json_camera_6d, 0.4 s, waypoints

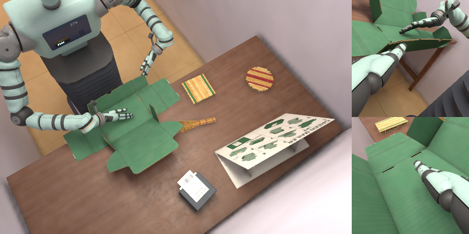R -295 -42 1347, -3 -51 86, 91 34 23, 25, tips 46 87 63, 23 121 81, 11 129 85. L -204 -271 1433, -94 20 28, -15 -97 20, 24, tips 47 -88 62, 22 -121 81, 3 -128 86. Base. Camera 2051, 3 -37 -93
{"right": {"position": [-0.295, -0.042, 1.347], "rotation": [0.406, -0.790, -0.459, 0.914, 0.335, 0.230], "gripper": 0.025, "thumb": [0.046, 0.087, 0.063], "index": [0.023, 0.121, 0.081], "middle": [0.011, 0.129, 0.085]}, "left": {"position": [-0.204, -0.271, 1.433], "rotation": [-0.315, -0.142, -0.938, -0.151, -0.969, 0.198], "gripper": 0.024, "thumb": [0.047, -0.088, 0.062], "index": [0.022, -0.121, 0.081], "middle": [0.003, -0.128, 0.086]}, "base": [0.000, 0.000, 0.000]}

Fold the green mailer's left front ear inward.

{"right": {"position": [-0.298, -0.041, 1.355], "rotation": [0.452, -0.769, -0.452, 0.889, 0.351, 0.293], "gripper": 0.011, "thumb": [0.047, 0.087, 0.063], "index": [0.023, 0.121, 0.081], "middle": [-0.018, 0.110, 0.098]}, "left": {"position": [-0.172, -0.232, 1.400], "rotation": [-0.394, -0.254, -0.883, 0.058, -0.966, 0.252], "gripper": 0.024, "thumb": [0.047, -0.088, 0.062], "index": [0.022, -0.121, 0.081], "middle": [0.004, -0.129, 0.086]}, "base": [0.000, 0.000, 0.000]}
